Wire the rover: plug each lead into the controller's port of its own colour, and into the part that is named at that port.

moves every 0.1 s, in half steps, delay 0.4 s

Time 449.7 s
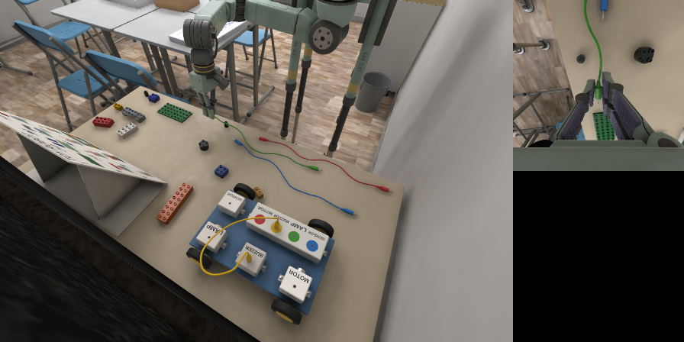C552 R462626417498600495441495419011e482577508

R536434426483518492500
R541442422485518491500
R544452416483518492500
R543460414483518492500
R545466413483518492500
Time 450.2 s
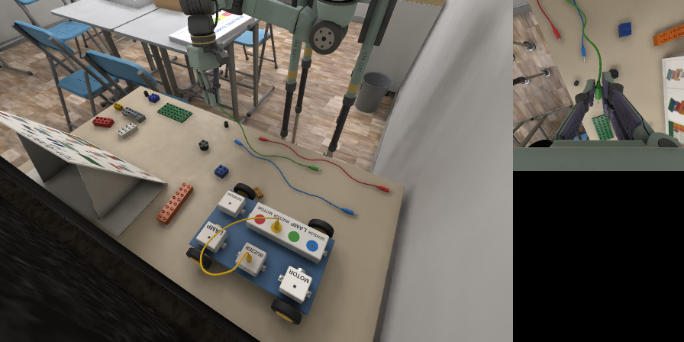C552 R470604401504598479427489432011e481570501

R547470409482518490500
R546478408483518492500
R547484405483518492500
R546490408483518492500
R549494405481518493500
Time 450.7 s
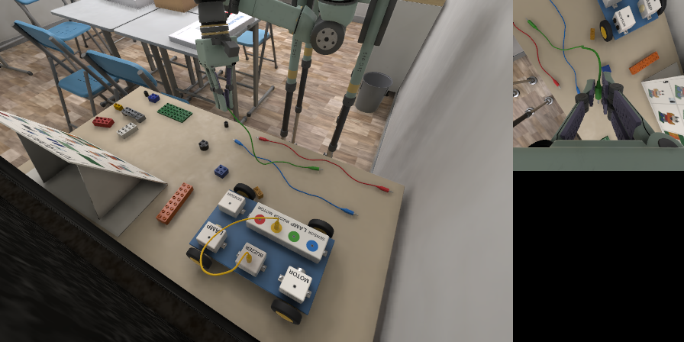C552 R482592378507593464416486448011e478564487

R548500406481518493500
R548504406483518492500
R548510406483518492500
R547516405481518493500
R546522408481518493500
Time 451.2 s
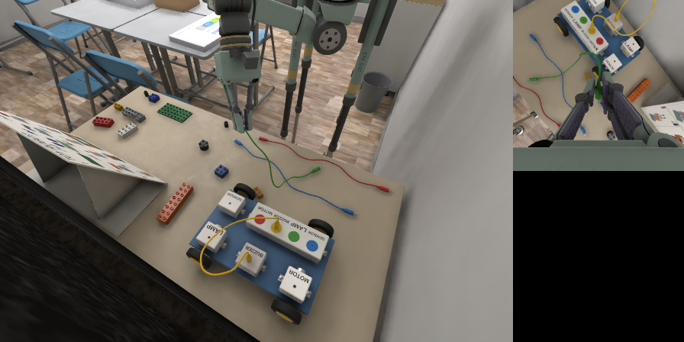C552 R495588352507586449407487465011e476561471

R544528411483518492500e509514435
R545536413483518492500e511520432
R543542414483518492500
R538550422481518493500
R535558428481518493500
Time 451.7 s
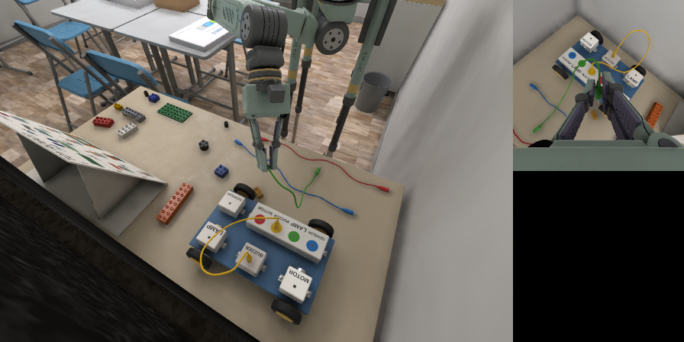C552 R509592326504577436402491483011e478560452

R529560441484516493500
R520554457488512496500
R511540472491508496500
R505526485496506498500
hold
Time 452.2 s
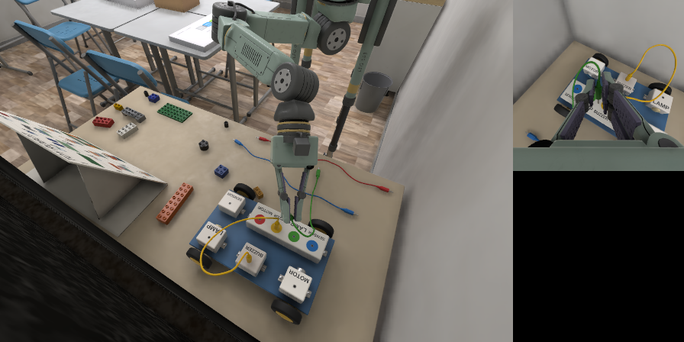C552 R520605305498566425400498501011e482567434

R500504500
R498500501498500501500
hold
hold
hold
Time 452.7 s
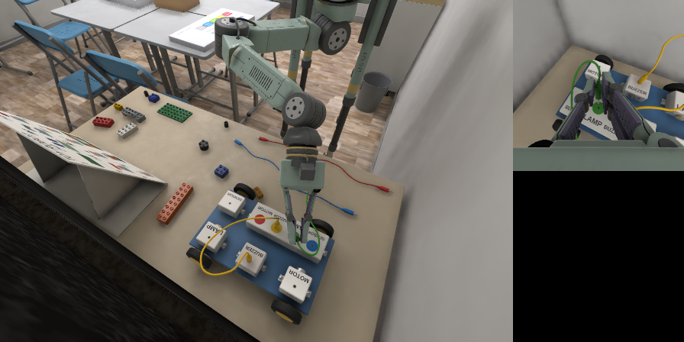C552 R522612299495562422400500507011e484574427

hold
hold
hold
hold
hold
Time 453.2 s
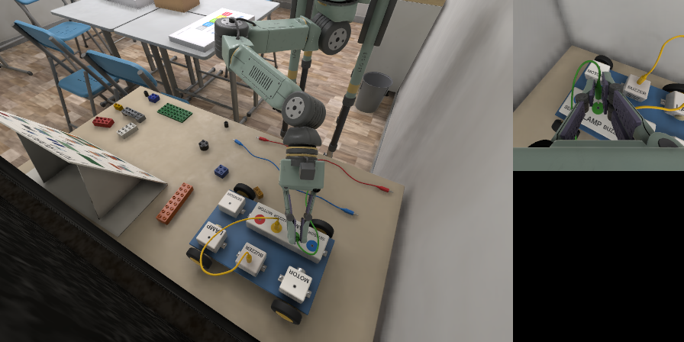C552 R522612299495562421400500507011e484574428

hold
R499512503
R500522504
R500522504
R499518503
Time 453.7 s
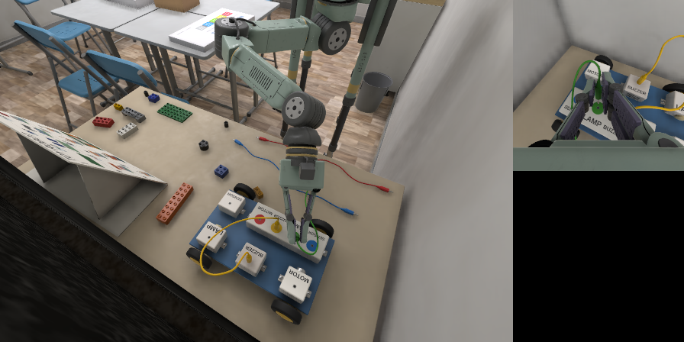C552 R522612299495562421400500507011e484574428

R499514503
R501510502
R502508503502500499500
R501502506504500500500
R501498509507500500500
